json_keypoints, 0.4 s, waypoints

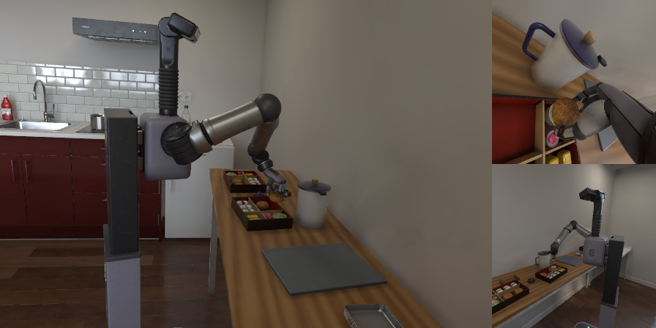R 469 -61 108, 0 -1 -100, 62 -78 1, 35, tips 12 6 104, 13 72 105, 5 37 58, -8 34 52. Base. Camera -185 -1180 557, 40 88 -25, 91 -40 7
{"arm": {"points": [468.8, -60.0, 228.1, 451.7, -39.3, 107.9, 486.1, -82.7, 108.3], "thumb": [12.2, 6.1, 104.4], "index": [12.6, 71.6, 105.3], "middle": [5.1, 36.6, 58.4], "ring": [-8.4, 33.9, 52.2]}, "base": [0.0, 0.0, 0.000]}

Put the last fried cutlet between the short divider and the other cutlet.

{"arm": {"points": [469.1, -0.4, 198.6, 453.8, 13.2, 78.6, 483.8, -14.5, 78.6], "thumb": [12.3, 9.0, 104.5], "index": [12.8, 68.7, 105.3], "middle": [5.0, 36.6, 58.8]}, "base": [-0.1, 0.2, 0.000]}
